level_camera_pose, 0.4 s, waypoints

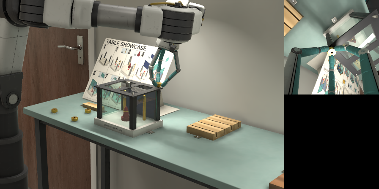R 69 464 1722, -18 98 13, -91 -21 35, 18, tips 0 -14 198, 12 7 199, -15 9 198. Base. Camera 637, 0 28 96, 100 -1 0
R517616680482598513409479535018t500500500i500500500m500500500 B500500500

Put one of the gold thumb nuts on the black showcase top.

R517616680497597523466477591003t499515495i476490490m526484487
